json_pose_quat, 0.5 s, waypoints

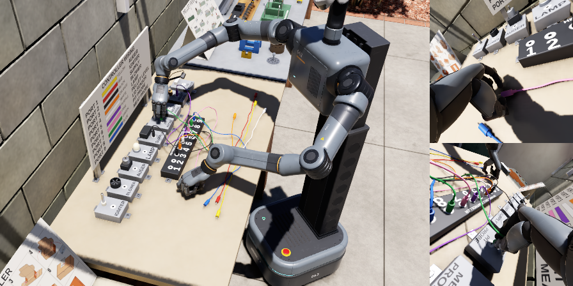R 608 -350 80, 10 3 -99, 49 87 8, 2, tips 16 32 125, 24 49 124, 6 53 126, -14 43 56. L 637 69 11, 2 0 -100, -99 14 -2, 10, tips 18 -28 107, 26 -64 109, 6 -44 75, -13 -40 66. Base. Camera 1090 1214 1361, -32 -67 -66, -91 41 3
{"right": {"position": [0.608, -0.350, 0.080], "rotation": [0.045, 0.254, 0.966, 0.029], "gripper": 0.002, "thumb": [0.016, 0.032, 0.125], "index": [0.024, 0.049, 0.124], "middle": [0.006, 0.053, 0.126], "ring": [-0.014, 0.043, 0.056]}, "left": {"position": [0.637, 0.069, 0.011], "rotation": [0.004, -0.655, 0.755, -0.006], "gripper": 0.010, "thumb": [0.018, -0.028, 0.107], "index": [0.026, -0.064, 0.109], "middle": [0.006, -0.044, 0.075], "ring": [-0.013, -0.040, 0.066]}, "base": [0.000, 0.000, 0.000]}

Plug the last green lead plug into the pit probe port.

{"right": {"position": [0.608, -0.349, 0.073], "gripper": 0.000, "thumb": [0.019, 0.054, 0.117], "index": [0.023, 0.040, 0.121], "middle": [0.006, 0.042, 0.120], "ring": [-0.013, 0.043, 0.057]}, "left": {"position": [0.637, 0.067, -0.003], "rotation": [0.004, -0.655, 0.755, -0.007]}}
